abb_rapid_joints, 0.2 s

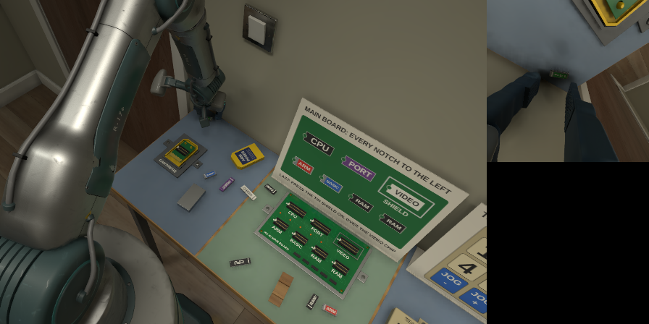R joints -16 58 101 104 14 -110, 625 229 53, 32 33 -89, -44 88 17, 45. Torso joints 266. Camera 62 -248 868, 49 27 -83, 56 -82 7
MoveAbsJ [-16.0,58.1,101.3,104.5,13.7,-110.2], vmax, fine, tool0;
g_MoveTo 44.8;
Set_torso [266.2];

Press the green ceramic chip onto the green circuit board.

MoveAbsJ [-16.4,59.2,100.6,108.4,13.6,-112.1], vmax, fine, tool0;
